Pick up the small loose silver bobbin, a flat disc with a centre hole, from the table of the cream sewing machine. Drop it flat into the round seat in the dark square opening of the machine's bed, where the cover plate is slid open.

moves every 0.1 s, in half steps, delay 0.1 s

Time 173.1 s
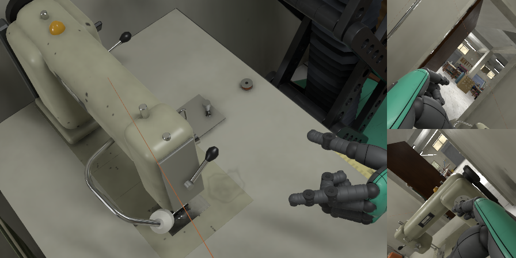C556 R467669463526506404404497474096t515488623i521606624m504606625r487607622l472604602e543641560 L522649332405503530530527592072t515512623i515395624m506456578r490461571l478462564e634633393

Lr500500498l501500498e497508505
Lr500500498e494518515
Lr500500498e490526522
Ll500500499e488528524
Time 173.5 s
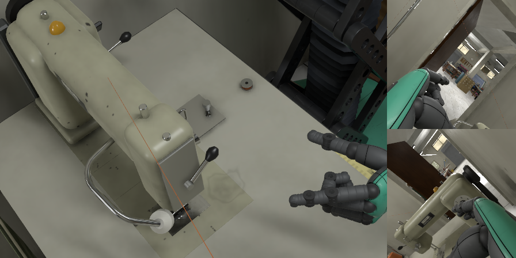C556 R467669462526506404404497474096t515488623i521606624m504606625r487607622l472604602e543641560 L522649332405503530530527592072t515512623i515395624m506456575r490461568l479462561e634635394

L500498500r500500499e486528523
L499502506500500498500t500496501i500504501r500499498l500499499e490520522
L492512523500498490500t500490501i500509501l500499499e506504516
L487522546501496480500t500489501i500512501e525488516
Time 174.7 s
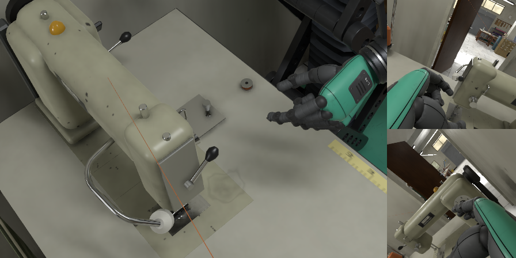C556 R467669462526506404404497474096t515488623i521606624m504606625r487607622l472604602e543641560 L517670376417552522530508595033t515487624i515422625m506456574r490460566l479461560e645630405

L498550615496492456500i500503500m500500501
L499552613498494458500t500493499i500507499m501500500l500500499
L499554613497494460500t500499500i500501500m500500501l501500500
L499556613497494464500i500499500
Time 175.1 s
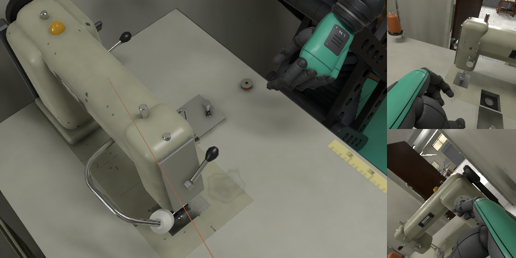C556 R467669462526506404404497474096t515488623i521606624m504606625r487607622l472604602e543641560 L517681400436575516525501597024t515481624i515427625m506456574r490460566l478461559e640636407

L497558611496494468500e452560587
L496560600497494472500e454546579
L494558581496496476500e457534564
L494550558496496483500e462526530
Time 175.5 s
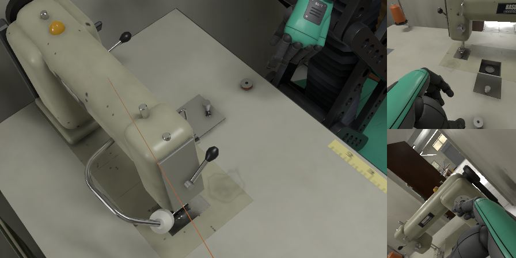C556 R467669463526506404404497474096t515488623i521606624m504606625r487607622l472604602e543641560 L518694423454588511521499598027t515482624i515425625m506456575r490460566l479461560e630649425

L495538536499498489500e468518496
L496526516499500496500e478512482
L499514506e491506487
Le497502495
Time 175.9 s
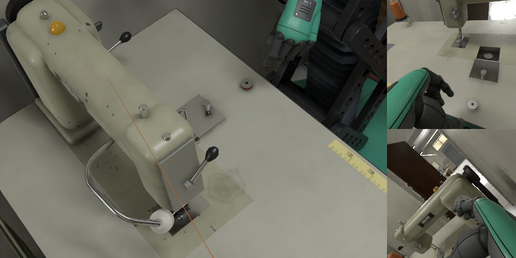C556 R467669462526506404404497474096t515488623i521606624m504606625r487607622l472604602e543641560 L517702430460591508519500598027t515482624i515425625m506456575r490460566l479461560e623653427

hold
hold
L483514494t500497500i500503500
L467530490t500494499i500505499m500500499
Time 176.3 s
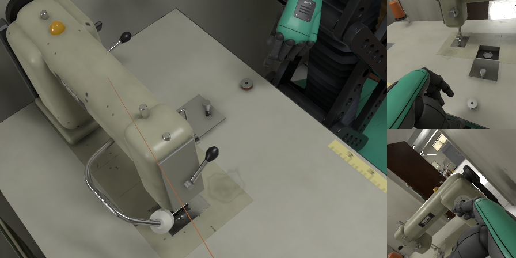C556 R467669463526506404404497474096t515488623i521606624m504606625r487607622l472604602e543641560 L517702430460591508520500598027t515482624i515425625m506456575r490460566l479461560e623654426

L456546487t500498500i500501500
L452556486t500496500i500503500
L464558489t501489498i501510499m500500497r500500498l500500498
L479550493t500499500i500501500m500500501r501500500l499500500
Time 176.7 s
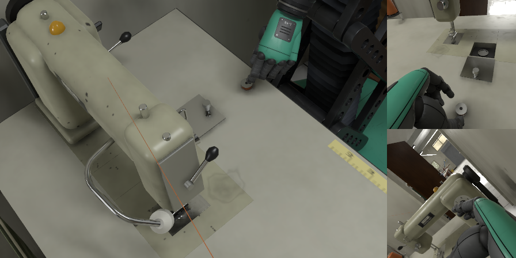C556 R467669462526506404404497474096t515488623i521606624m504606625r487607622l472604602e543641560 L507713427460591508520500598020t515477624i515429625m506456574r490460566l479461560e615657428

L490538498t499504501i499497501m500500501r500500501l500500501e482504498
L496524499t499507501r500500501l500500501e489502495
L500512500
hold
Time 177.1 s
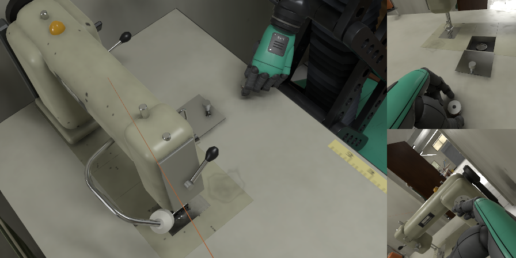C556 R467669462526506404404497474096t515488623i521606624m504606625r487607622l472604602e543641560 L505720426460591508520500598021t515478624i515428626m506456574r490460566l479461560e611659427

hold
hold
Lt500495500i500506499
hold
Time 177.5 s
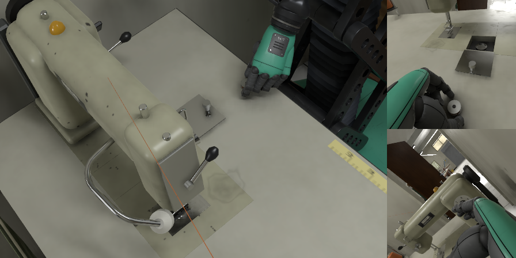C556 R467669463526506404404497474096t515488623i521606624m504606625r487607622l472604602e543641560 L505720427460591508520500598021t515478624i515428626m506456574r490460566l478461560e611659427

Li500506500
Lt500496500i500504500
Lt499496500i500504500
Lt499496500i500504500
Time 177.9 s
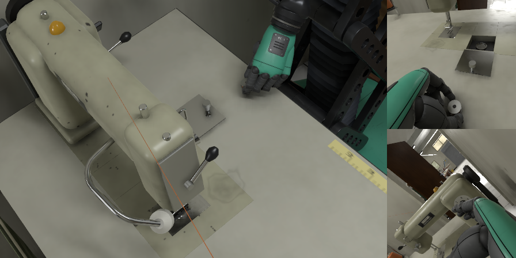C556 R467669463526506404404497474096t515488623i521606624m504606625r487607622l472604602e543641560 L505721427460591508520500598013t516473624i515434625m506457574r490460566l478461560e611659427

Lt499500500i499500500
Lt500495499i501504499r500500499
Lt500491497i501509497m500500497r500500497l500500497
Lt500487496i502512496l501500497
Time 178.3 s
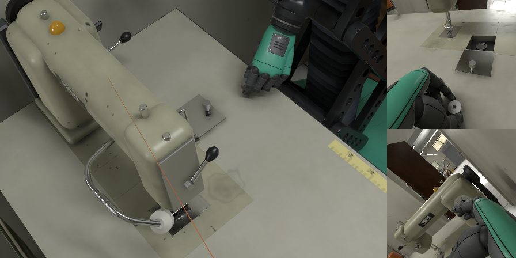C556 R467669463526506404404497474096t515488623i521606624m504606625r487607622l472604602e543641560 L505721427460591508520500598012t516472624i515436625m506456574r490460566l478461559e611659427

L499494498t500488497m500500497r500500497
L499480498t500492498i501508498m500500497r500500497l501499498
L491464494500498500500t500495499i500504499m500500497l501500498
L479452485m500500497r500500497l500500498
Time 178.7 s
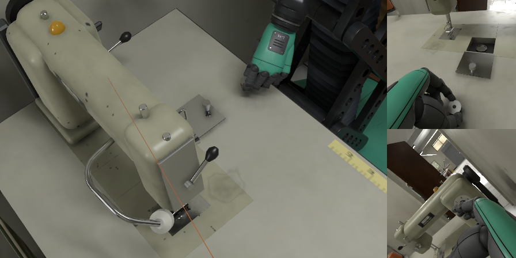C556 R467669462526506404404497474096t515488623i521606624m504606625r487607622l472604602e543641560 L505718426460591508520500598010t515472624i515436625m506456570r490460562l479460556e611659427

L458450471500496500500m500500497r500499498l500500498
L439460456500496500500i501505499e447512489
L427474445500496500500e432512477
L420486441500496500500e422508458
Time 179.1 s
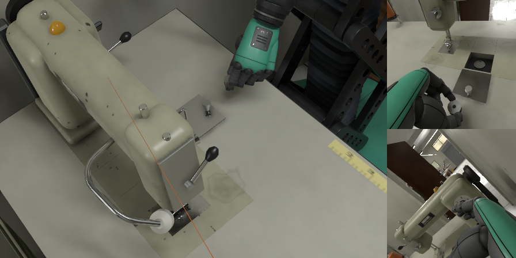C556 R467669463526506404404497474096t515488623i521606624m504606625r487607622l472604602e543641560 L495709419460591507517500599011t515472624i515436625m506456566r490459559l479460554e605660427

L420496441500494500500i501506499r499499499l500499500e415500444
L420504439500494500500t501493498i501507498m500499499l500499499e414494448
L422512442500494500500t501492499i501509498m500499498r500499498e419490468
L424520442500494500500t501490498i501510497m500499498r500499498l500499498
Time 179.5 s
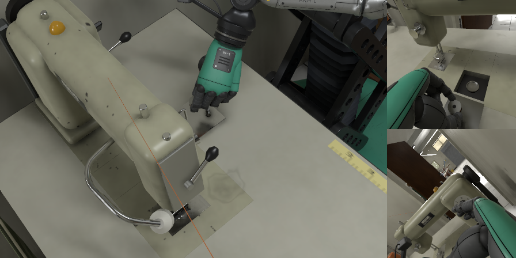C556 R467669462526506404404497474096t515488623i521606624m504606625r487607622l472604602e543641560 L478709406460591505513500599011t516472624i516436625m506456566r490459559l478459553e587660417

L432526448500496500500t501489497i501511497m500500498
L442534459500496500500t501488497i502512497r500499498
L458538469500496500500m500500499
L474540481500496502500
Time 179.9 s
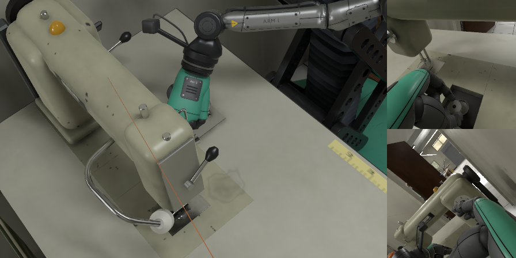C556 R467669463526506404404497474096t515488623i521606624m504606625r487607622l472604602e543641560 L464716395460592504509500600010t516471624i515436625m506455563r490457556l478458551e571658415

L488536489
L497528497
L500516498t500487497i501513496
Lt498506502i498492502m500501511r500502510l501503508
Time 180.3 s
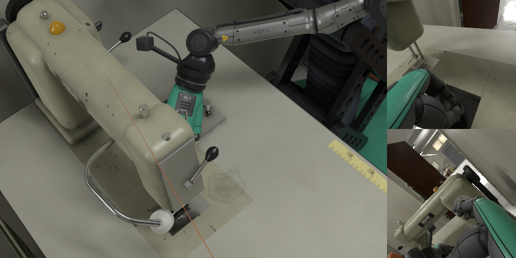C556 R467669462526506404404497474096t515488623i521606624m504606625r487607622l472604602e543641560 L461722393459591503508500600000t517461622i517447623m506455563r490457556l478458551e565656416

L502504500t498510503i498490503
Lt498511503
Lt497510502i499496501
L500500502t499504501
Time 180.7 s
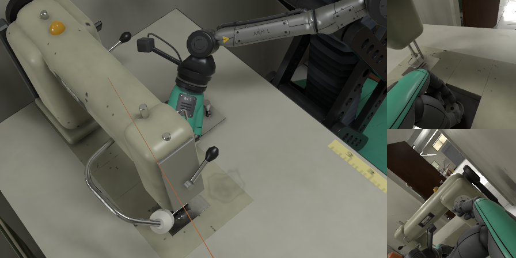C556 R467669463526506404404497474096t515488623i521606624m504606625r487607622l472604602e543641560 L461723393459591503508500600007t516470624i515438625m507456574r490459565l479461559e565656416

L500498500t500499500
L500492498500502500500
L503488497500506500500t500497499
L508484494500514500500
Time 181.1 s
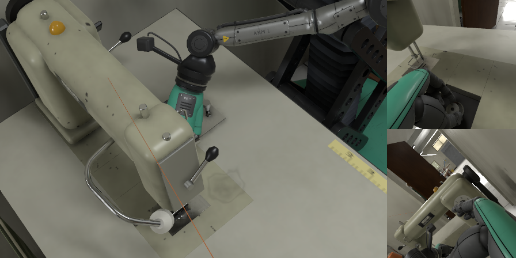C556 R467669463526506404404497474096t515488623i521606624m504606625r487607622l472604602e543641560 L461722393459591504509500600009t515470625i515437625m507456574r490459566l479461559e565656416

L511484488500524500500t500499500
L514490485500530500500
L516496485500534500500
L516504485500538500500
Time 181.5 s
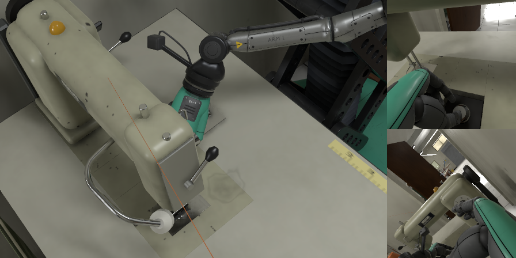C556 R467669462526506404404497474096t515488623i521606624m504606625r487607622l472604602e543641560 L464720391461591511527500596007t515469624i515437625m507456574r490459566l479461559e572657411

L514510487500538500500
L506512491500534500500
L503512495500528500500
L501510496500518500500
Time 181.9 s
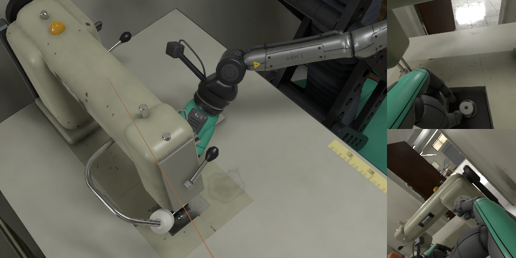C556 R467669462526506404404497474096t515488623i521606624m504606625r487607622l472604602e543641560 L466722389465592520551500586007t515469624i515437625m507456574r490459566l479461559e578655402

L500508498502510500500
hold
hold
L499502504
